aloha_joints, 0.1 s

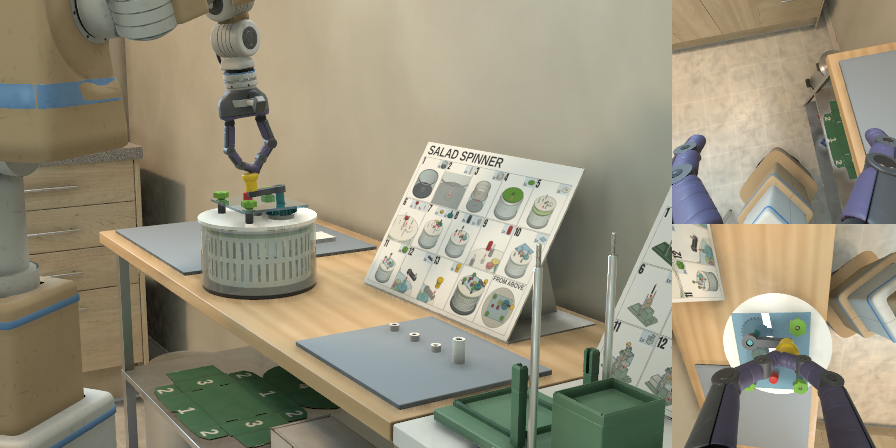R joints 114 29 -123 110 -66 7 30, 389 -259 233, 8 -6 -99, -73 67 -10, 0, tips 0 -9 143, 0 0 141. L joints 115 17 -126 115 -75 -9 -44, 419 273 251, 34 30 -89, 67 -74 0, 126, tips 0 95 133, 0 -94 134. Torso joints 634. Base. Camera -1196 -1069 500, 91 37 -21, 37 -93 -1
[2.007, 0.300, -2.192, 2.015, -1.305, -0.155, -0.770, 1.00, 0.000, 0.095, 0.133, 0.000, -0.094, 0.134, 1.982, 0.508, -2.152, 1.922, -1.149, 0.116, 0.523, 0.00, 0.000, -0.009, 0.143, 0.000, 0.000, 0.141, 0.634, 0.000, 0.000, 0.000]

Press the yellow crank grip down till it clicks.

[2.009, 0.300, -2.191, 2.015, -1.306, -0.153, -0.771, 1.00, 0.000, 0.095, 0.133, 0.000, -0.095, 0.133, 1.968, 0.509, -2.154, 1.918, -1.140, 0.122, 0.517, 0.00, 0.000, 0.020, 0.125, 0.000, -0.034, 0.114, 0.633, 0.000, 0.000, 0.000]
